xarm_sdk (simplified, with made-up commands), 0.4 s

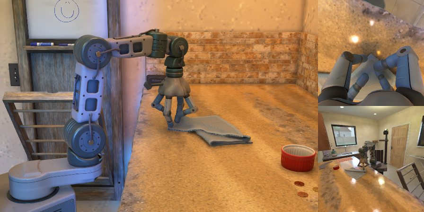R 523 -167 1102, 0 0 -100, 94 33 0, 33, tips 0 -26 157, 20 0 125, 0 26 158, -20 0 125. Camera -441 -1071 1526, 67 69 -27, 71 -70 0
arm.set_servo_cartesian([523.2, -166.6, 1102.0, 179.9, -0.1, 109.5])
arm.set_gripper_position(176)
arm.move_thumb(0.0, -26.1, 157.5)
arm.move_index(20.4, 0.0, 124.8)
arm.move_middle(0.0, 26.0, 157.6)
arm.move_ring(-20.4, 0.0, 124.8)

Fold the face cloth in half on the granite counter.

arm.set_servo_cartesian([524.5, -165.7, 1096.7, 179.9, -0.1, 111.4])
arm.set_gripper_position(175)
arm.move_thumb(0.0, -26.5, 157.9)
arm.move_index(20.4, 0.0, 125.2)
arm.move_middle(0.0, 26.0, 157.7)
arm.move_ring(-20.4, 0.0, 125.2)
